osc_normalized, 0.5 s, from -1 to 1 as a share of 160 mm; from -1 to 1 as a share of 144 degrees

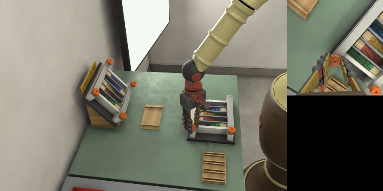R 501 183 79, 0 1 -100, -74 -67 0, 27. Base. Camera 451 1081 1022, 20 -73 -65, -98 -19 -8

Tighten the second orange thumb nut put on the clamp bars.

[0.002, 0.005, 0.002, -0.001, 0.000, -0.413, 0.67, 0.000, 0.000, 0.000]
